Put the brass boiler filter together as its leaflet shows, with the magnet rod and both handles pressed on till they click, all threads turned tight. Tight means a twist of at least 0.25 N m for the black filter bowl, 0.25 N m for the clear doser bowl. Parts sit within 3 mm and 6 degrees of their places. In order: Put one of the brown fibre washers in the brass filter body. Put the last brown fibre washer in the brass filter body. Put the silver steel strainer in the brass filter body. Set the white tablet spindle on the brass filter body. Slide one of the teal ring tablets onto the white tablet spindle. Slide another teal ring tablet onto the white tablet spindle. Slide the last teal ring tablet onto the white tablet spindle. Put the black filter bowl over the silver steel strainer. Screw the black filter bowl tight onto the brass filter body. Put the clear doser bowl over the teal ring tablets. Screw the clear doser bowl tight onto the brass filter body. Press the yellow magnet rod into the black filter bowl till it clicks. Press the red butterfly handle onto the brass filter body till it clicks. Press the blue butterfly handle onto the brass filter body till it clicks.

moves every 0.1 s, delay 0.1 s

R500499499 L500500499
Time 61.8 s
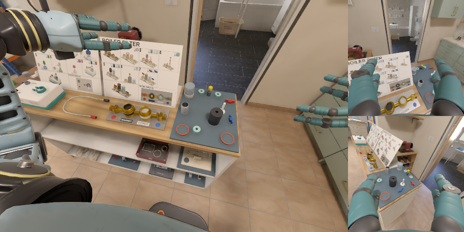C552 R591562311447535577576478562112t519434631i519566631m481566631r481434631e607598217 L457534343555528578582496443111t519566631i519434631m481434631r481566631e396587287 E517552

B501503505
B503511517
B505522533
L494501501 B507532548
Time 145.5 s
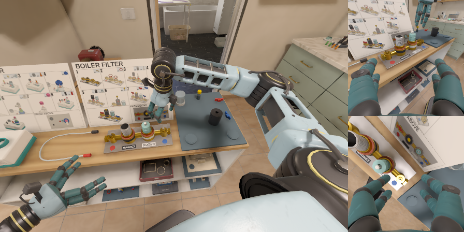C549 R493602344491599510555496583061t519461631i519539631m481539631r481461631e574562324 L429613287550531581585500447111t519566631i519434631m481434631r481566631e435614176 E473549

R569503515497491496500
R570505515497491496500
R570506515497490496500
R568507514498490496500
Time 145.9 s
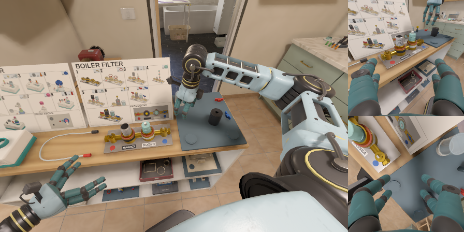C549 R514603349493600507547497588061t519461631i519539631m481539631r481461631e587560317 L429613287550531581585500447111t519566631i519434631m481434631r481566631e435614176 E473549

R566508514498490496500
R560509512498491496500
R553510511497492496500
R542512509498492497500
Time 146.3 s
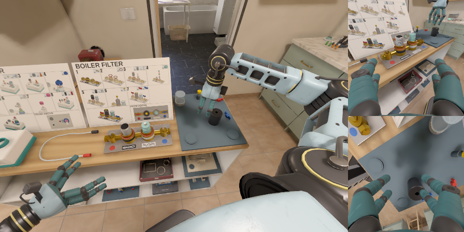C549 R537606354497600503535498594061t519461631i519539631m481539631r481461631e599557307 L429613287550531581585500447111t519566631i519434631m481434631r481566631e435614176 E473549

R532513506498493497500
R519512503499495498500
R509509501499497498500
R502505499
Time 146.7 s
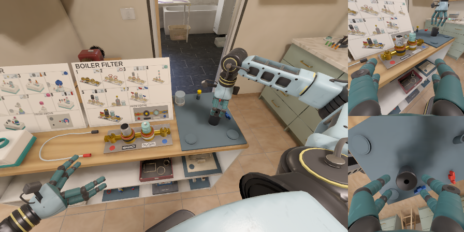C549 R550611357500600500527500596061t519461631i519539631m481539631r481461631e603556302 L429613287550531581585500447111t519566631i519434631m481434631r481566631e434614176 E473549

R500502499
hold
hold
hold
hold
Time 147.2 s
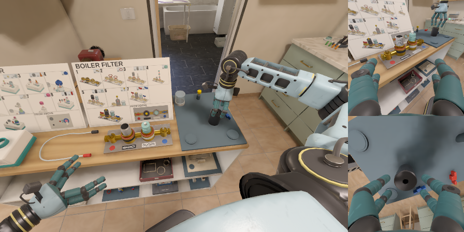C549 R550612357500600500526500597061t519461631i519539631m481539631r481461631e603556302 L429613287550531581585500447111t519566631i519434631m481434631r481566631e435614176 E473549

R499499498
R498499498
hold
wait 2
R499506499500500501500t500505500i500495500m500495500r500505500
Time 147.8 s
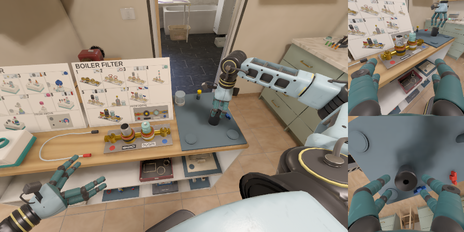C549 R549612357501600500526500597061t519461631i519539631m481539631r481461631e603556302 L429613287550531581585500447111t519566631i519434631m481434631r481566631e435614176 E473549

R498513499i500493500m500493500r500507500
R498519499i500496500m500496500r500504500
R499520499t500506499i500491499m500491499r500509499
R499516498t500501500i500501500m500501500r500500501
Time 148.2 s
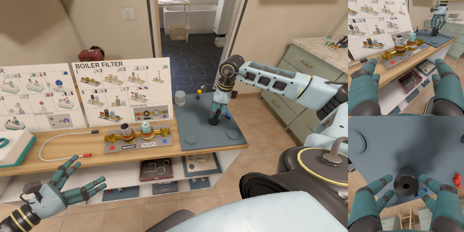C549 R549617357500600499526501597051t519466631i519534631m481534631r481466631e603557303 L429613287550531581585500447111t519566631i519434631m481434631r481566631e435614176 E473549

R500511498t500499500i500502500m500502500r500499500
hold
hold
R500500499501500500500r500499500
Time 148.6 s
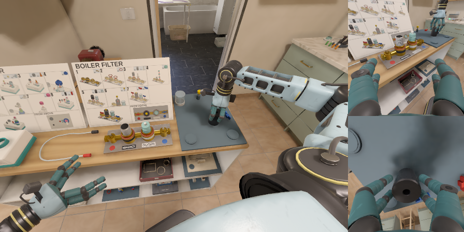C549 R549621357500600500526501597051t519466631i519534631m481534631r481466631e602558303 L429613287550531581585500447111t519566631i519434631m481434631r481566631e435614176 E473549

hold
hold
Rt500505500i500495500m500495500r500505500
hold
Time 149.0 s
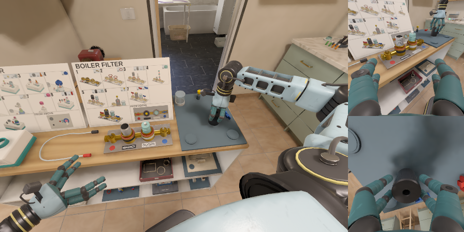C549 R549621357500600500526500597051t519466631i519534631m481534631r481466631e603557303 L429613287550531581585500447111t519566631i519434631m481434631r481566631e435614176 E473549

Rt500505500m500495500r500505500
Rt500504500i500495500m500500499r500505500
Ri500495499m500494499r500506499
Rt500508498i500487497m500485497r500514497
Rt500513496i500479494m500475493r500523493
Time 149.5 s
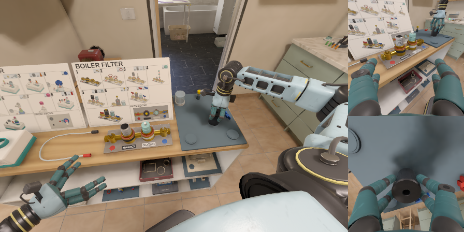C549 R549621357500600500526500597039t519473631i519528631m481531631r481471631e603557303 L429613287550531581585500447111t519566631i519434631m481434631r481566631e435614176 E473549

Rt500514495i500478493m500475492r500525492
R499497499t500510497i500483495m500480494r500521494
R498491498500498500500t500506499i500488497m500484496r500516496
R495485498500494500500m500485496
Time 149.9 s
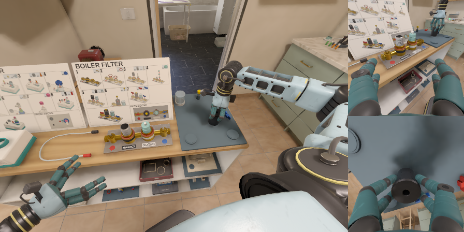C549 R549621357500600500526500597035t519475630i519526630m481529631r481472631e603557303 L429613287550531581585500447111t519566631i519434631m481434631r481566631e435614176 E473549

R485480495500488500500t500508498i500485496m500482495r500519495
R474479493500484500500t499511497i500482495m500479494r500521494
R466481490500482500500t499512497i500480494m500478494r500523493
R465484490500484500500m500479494e486501516
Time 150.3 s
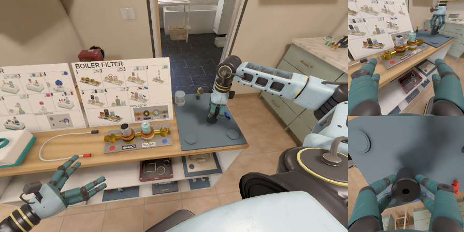C549 R545615356500600500515500599035t519474630i519526630m481528630r481472631e601558304 L429613287550531581585500447111t519566631i519434631m481434631r481566631e434614176 E473549

R471488492500488500500t499511497i500481494m500480494r500521493
R479491494500492500500i500482495m500481495r500520494
R489495496t499510497i500483495m500482495r500519494
R495497497500498501500t499506499i500489498m500489498r500512497
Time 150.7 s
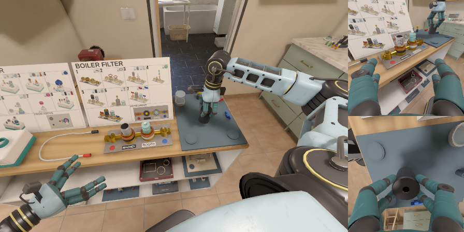C549 R534610353500600500499500600036t519474630i519526630m481528631r481473631e597558309 L429613287550531581585500447111t519566631i519434631m481434631r481566631e435614176 E473549

hold
Rt500508498i500486496m500486496r500515496
Rt500510497i500483495m500483495r500518495
R497499499t500511497i500481494m500481494r500519494
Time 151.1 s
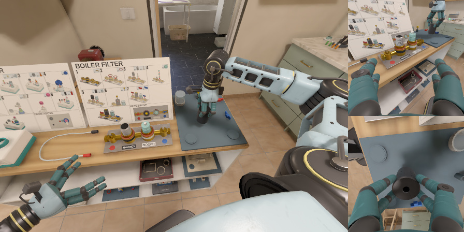C549 R533610353499600500497500600036t519474630i519527631m481528631r481473631e596558309 L429613287550531581585500447111t519566631i519434631m481434631r481566631e435614176 E473549

R484497496500497500500
R468494491500493500500m500482495
R451489487500489500500
R441485484500486500500
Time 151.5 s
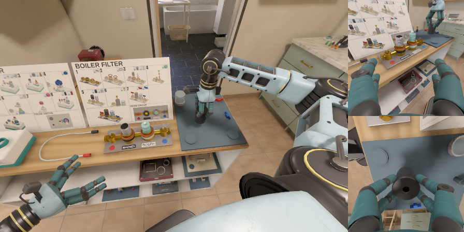C549 R526609351499600500492500600036t520474630i519526631m481528631r481473631e591559314 L429613287550531581585500447111t519566631i519434631m481434631r481566631e434614176 E473549

R436480483501484500500
R436476483501483500500
R436474483501482500500
R437472483500481500500t499510498i501482495m501482495r501519495
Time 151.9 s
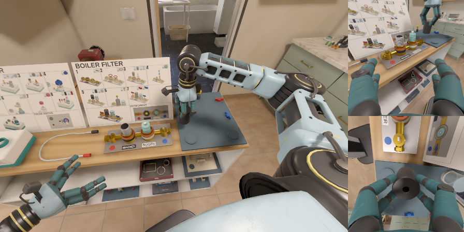C549 R505602346500600500473500596036t520474630i519526631m481528631r481473631e574560324 L429613287550531581585500447111t519566631i519434631m481434631r481566631e435614176 E473549

R437471483500479501500
R438471483500478501500e442478512
R438474483500477501500t499509498i501483495m501483496r501518495e442474507 Le499500501
R438477483501477501500e444468501
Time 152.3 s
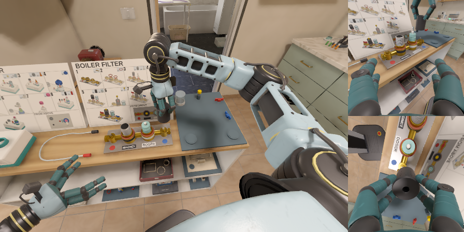C549 R483592341500600500450500586036t519474630i519526631m481528631r481473631e553554328 L429613287550531581585500447111t519566631i519434631m481434631r481566631e435614176 E473549

R440482484501476501500t499508498i501484495m501484496r501517495e443476497 Le500501502
R442488485501476501500e445482492
R447495486501476501500i501485496m501484496r501516496e448492490
R452504487501476501500i501484496m501484496r501517496
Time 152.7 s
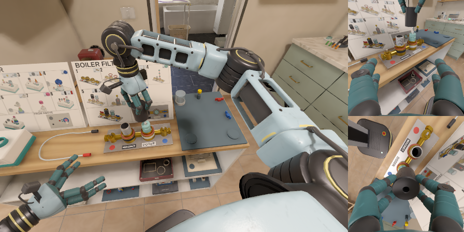C549 R464586336500600500430500571036t519474630i519526631m481528631r481472631e538547328 L429612287550531581585500447111t519566631i519434631m481434631r481566631e435614176 E473549

R462513490501476501500t499509498i501484495m501484496r501517495
R472523492500478501500i501484495m501484496r501518495
R485532496500485501500
R494536498
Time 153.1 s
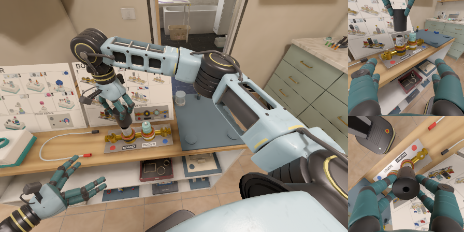C549 R448592332500600500411501546036t519474630i519526630m481528631r481472631e523550323 L429613287550531581585500447111t519566631i519434631m481434631r481566631e436614176 E473549

R500532500i501484495m501484495r501517495
R502522500i501484495m501484495r501517495
R502512500i501484496m501484496r501517495
Ri501484495m501484496r501518495
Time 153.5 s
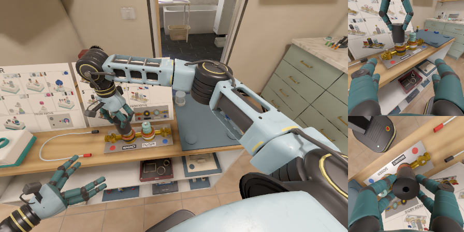C549 R447602332500600500410500543036t519474630i519526630m481528630r481472631e523554324 L429613287550531581585500447111t519566631i519434631m481434631r481566631e436614176 E473549

Ri501484495m501483496r501518495
Ri501484495m501483496r501518495
Ri501484495m501483496r501518495
Ri501484495m501483495r501518495
Ri501484495m501484495r501518495
Ri501484495m501484495r501517495
Ri501484495m501484496r501517495
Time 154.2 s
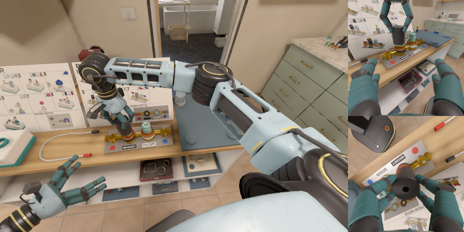C549 R447603332500600500410500543036t519474630i519526630m481528630r481472631e523554324 L429613287550531581585500447111t519566631i519434631m481434631r481566631e436614176 E473549

R502500500i501484495m501484496r501518495
R503500500i501484495m501483496r501518495
Ri501484495m501483496r501518495
R502499499i501484495m501483495r501518495
Ri501484495m501483495r501518495
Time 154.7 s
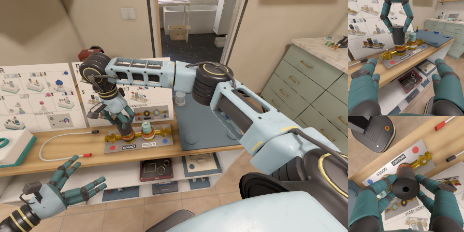C549 R448603332500600500410500543036t519474630i519526630m481528631r481472631e524554324 L429613287550531581585500447111t519566631i519434631m481434631r481566631e436614176 E473549

Ri501484495m501484495r501518495
Ri501484496m501484496r501518495
R502501499i501484495m502484496r501518495
R503505499i502484495m502484496r502518495
R503509499i502484495m502484496r502518495
R503511499i502484495m502484496r502518495
R502509499i502484495m502484495r502518495
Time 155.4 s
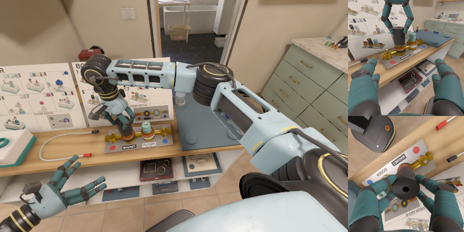C549 R448605332500600500410500543036t519474630i519526630m481528631r481472631e524555324 L429613287550531581585500447111t519566631i519434631m481434631r481566631e436614176 E473549

Ri502484495m502484495r502518495
Ri502484495m502484496r502518495
Ri502484495m502484496r502518495
Ri502483495m502483496r502518495
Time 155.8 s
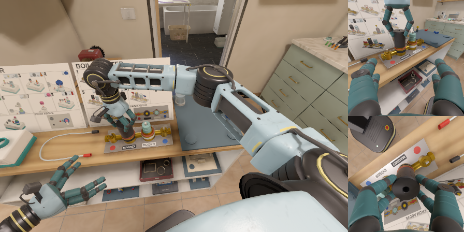C549 R448607332500600500410500543036t519474630i519526630m481528630r481472631e525556324 L429613287550531581585500447111t519566631i519434631m481434631r481566631e436614176 E473549

Ri502483495m502483496r502518495
R501500500500512500500i502483495m502483496r502518495
R501500500500533500500i502483495m502483496r502518495
R501500500500553501500i502484495m502483496r502518495
R501500500500563501500i502484495m502484496r502518495
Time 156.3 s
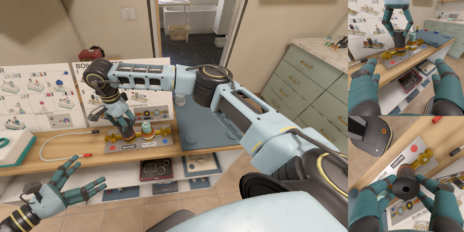C549 R448607332500600500427500569036t519474630i519526630m481528631r481472631e524556324 L429613287550531581585500447111t519566631i519434631m481434631r481566631e436614176 E473549

R501501500500566501500i502484495m502484496r502518495
R502500500500567500500i502484495m502484496r502518495
R502500500500567500500i502484495m502484496r502518495
R502500500500567501500i502484495m502484496r502518495
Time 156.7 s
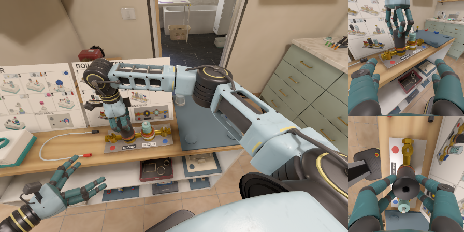C549 R448607332500600500489500599036t519474630i519526630m481528631r481472631e525557324 L429613287550531581585500447111t519566631i519434631m481434631r481566631e436614176 E473549

R502500499500566501500i502484495m502484496r502518495
R502500499500566501500i502484495m502484496r502518495
R501500499499566500500i502484495m502484496r502518495
R501500499500567500500i502484495m502484496r502518495
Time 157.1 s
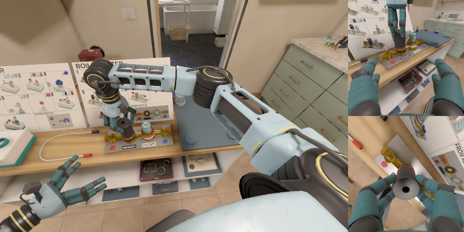C549 R448607332500600500571500570036t519474630i519526630m481528631r481472631e525557324 L429613287550531581585500447111t519566631i519434631m481434631r481566631e436614176 E473549

R501500499500567500500i502484495m502484496r502518495
R501500499500567501500i502484495m502484495r502518495
R501500499500567501500i502484495m502484495r502518495
R501500499500567500500i502484495m502484496r502518495
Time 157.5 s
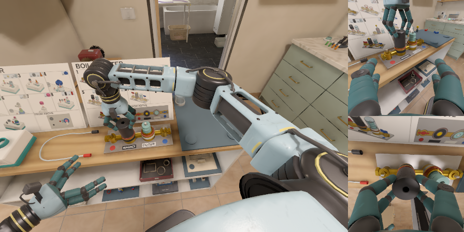C549 R448607332499600500600501497036t519474630i519526630m481528630r481473631e525558324 L429613287550531581585500447111t519566631i519434631m481434631r481566631e435614176 E473549

R501500499500566500500i502483495m502483496r502518495
R501500499500566500500i502483495m502482496r502519495
R500500499500566500500i502483494m502482495r502519494
R500500499499567500500i502483494m502482495r502519494
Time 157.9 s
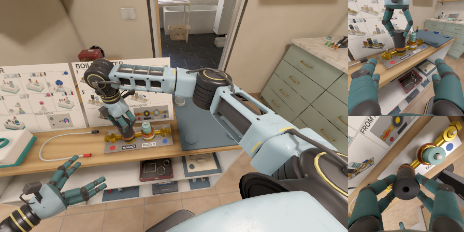C549 R448607332499600500575501433036t519474630i519526630m481528631r481472631e524559324 L429613287550531581585500447111t519566631i519434631m481434631r481566631e435614176 E473549

R500500499500567500500i502483495m502483496r502518495
R500500499500567500500t499510498i502483495m502482495r502519495
R500500499500567500500i502482495m502482495r502519495
R500500499500567501500i502482495m502482495r502519495
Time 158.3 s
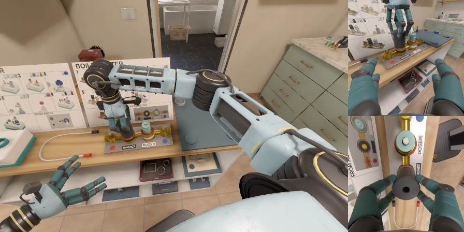C549 R448607332500600500493500400036t519474630i519526630m481528631r481473631e524560324 L429613287550531581585500447111t519566631i519434631m481434631r481566631e435614176 E473549

R500500499500566501500t499509498i502483495m502482495r502519495
R500500500499566500500i502483495m502483495r502518495e498508498
R500500500499567500500i502483496m502483496r502518495
R500500500499567500500i502484496m502483496r502518495
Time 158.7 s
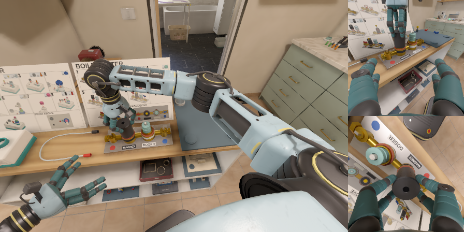C549 R448607332500600500424500435036t519474631i519526630m481528631r481473631e524562324 L429613287550531581585500447111t519566631i519434631m481434631r481566631e435614176 E473549

R500500500500555500500i502484495m502483495r502518495
R500500500500533500500i502484495m502484496r502518495
Rt499508498i502484495m502484496r502517495
Ri502484495m502484496r502517495
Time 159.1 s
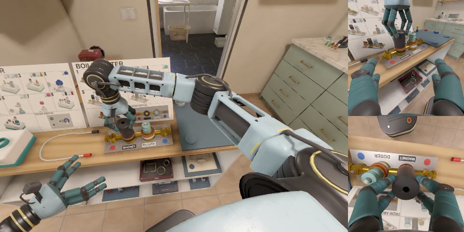C549 R448608332500600500402500478036t519474631i519526630m481528631r481472631e523563323 L429613287550531581585500447111t519566631i519434631m481434631r481566631e435614176 E473549

Ri502485495m502484496r502517495
R501500500500500501500t499510497i502484495m502483495r502519494
Ri502483495m502482495r502520494
Rt499511497i502482494m502481494r502520493
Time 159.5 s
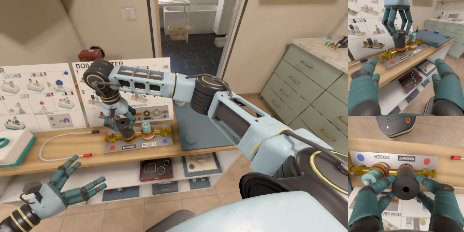C549 R448608332499600500402500480036t519474630i519526630m481527631r481472631e524563323 L429613287550531581585500447111t519566631i519434631m481434631r481566631e435614176 E473549

Rt499512497i502480493m502479494r502522493
Rt500506499i501490498m501489498r501511498
Rt500499500i500501500m500501500r500500501
Rt500498500i500502500m500502500r500498500
Rt500496500i500504500m500504500r500496500
R501500500500488500500t500494500i500506500m500505500r500495500
R501500500500466500500t499494500i500506500m500505500r500495500
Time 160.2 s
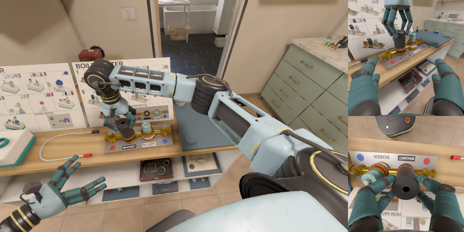C549 R448608332499600500402499480042t519471630i519529631m481530631r481470631e524563323 L429613287550531581585500447111t519566631i519434631m481434631r481566631e435614176 E473549

R501500499500446500500m500503500r500497500
R501500499501435500500
R501499499501432500500t500500501
R501499499501431500500
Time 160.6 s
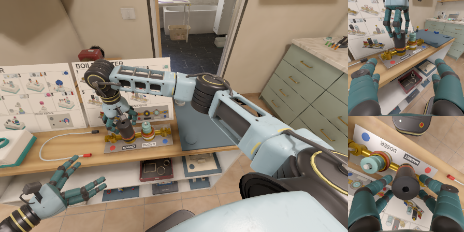C549 R448608332499600500433500426053t518465630i519534630m481534631r481466631e524562323 L429613287550531581585500447111t519566631i519434631m481434631r481566631e436614176 E473549

R501499499500431500500
R501499500500431500500
R501499500501432500500
R501500499501432500500
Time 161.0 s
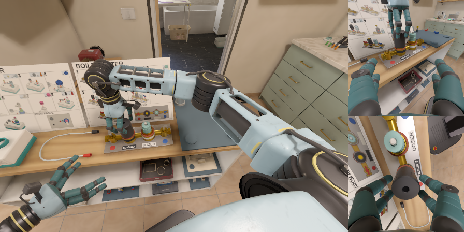C549 R448608332499600500499500400053t518466631i519535630m481534631r481466631e524560324 L429613287550531581585500447111t519566631i519434631m481434631r481566631e436614176 E473549

R501500499501432500500
R501499499500431500500
R501499500501431500500
R502499500501431500500
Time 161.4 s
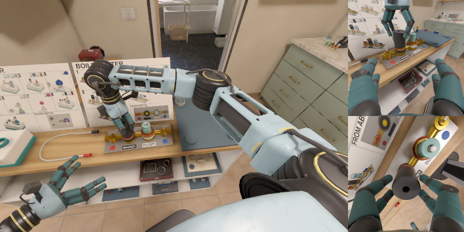C549 R448608332500600500580500440053t518466631i519535630m481534631r481466631e524559324 L429613287550531581585500447111t519566631i519434631m481434631r481566631e436614176 E473549

R502500499501432500500
R502499499500432500500
R501499499500432500500
R501499500500431500500
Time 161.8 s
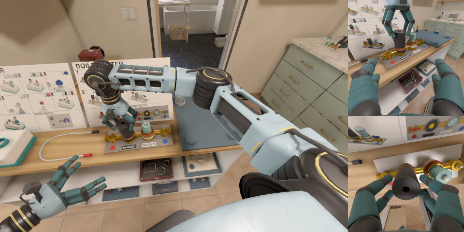C549 R448608332500600500600500508053t518466631i519535630m481534631r481466631e525558324 L429613287550531581585500447111t519566631i519434631m481434631r481566631e436614176 E473549

R501500500500431500500
R501500500500432500500
R501499499500432500500
R501499499501432501500
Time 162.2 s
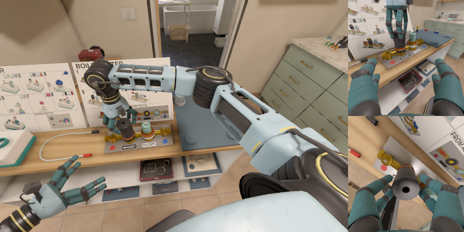C549 R448608332500600500553500585053t518466631i519535630m481534631r481466631e524557324 L429613287550531581585500447111t519566631i519434631m481434631r481566631e436614176 E473549

R501499499501431501500
R501500500500431500500
R501500500500431500500
R501500500500432500500
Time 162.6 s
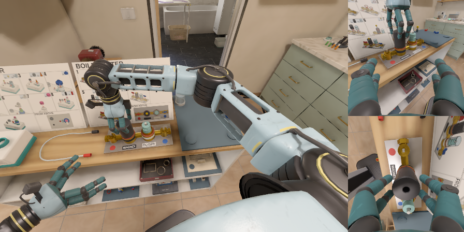C549 R448608332499600500473500596053t518466631i519535630m481534631r481466631e525556324 L429613287550531581585500447111t519566631i519434631m481434631r481566631e435614176 E473549

R501499499501432500500
R501499499501432500500
R501499499500444500500
R501499499500466500500
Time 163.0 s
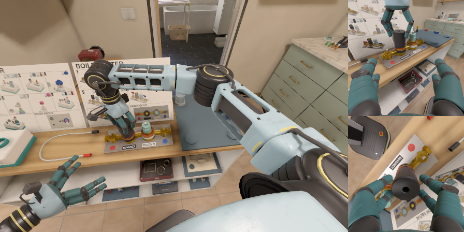C549 R448608332499600500411499546053t518466631i519535630m481534631r481466631e525556324 L429613287550531581585500447111t519566631i519434631m481434631r481566631e436614176 E473549

hold
hold
hold
R502500500500500500500
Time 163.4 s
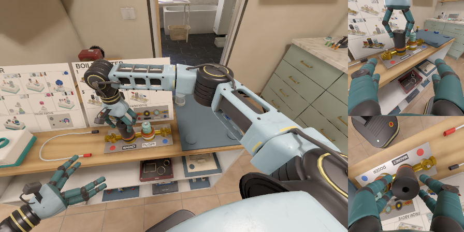C549 R448608332499600500404499528053t518466631i519535630m481534631r481466631e525555324 L429613287550531581585500447111t519566631i519434631m481434631r481566631e436614176 E473549

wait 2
Rt500505499i500495500m500495500r500505500
R501499499t500505499
Rt500505500r500505500
Rt500504500i500495500m500495500r500505500
Rt500502500i500497500
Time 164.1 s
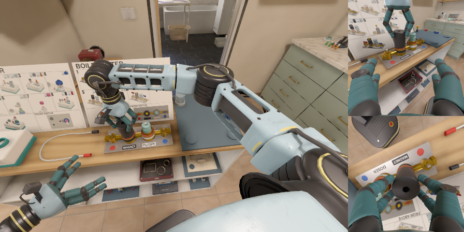C549 R448608332499600500404499528044t518471631i519530631m481530631r481470631e525555324 L429613287550531581585500447111t519566631i519434631m481434631r481566631e436614176 E473549

Rt500507498i500488498m500487497r500513497
Rt500514497i500479495m500479494r500522494
Rt500515496i500477493m500476492r500524492
R501499499500512500500
R501499499500534500500
R501499499500554500500
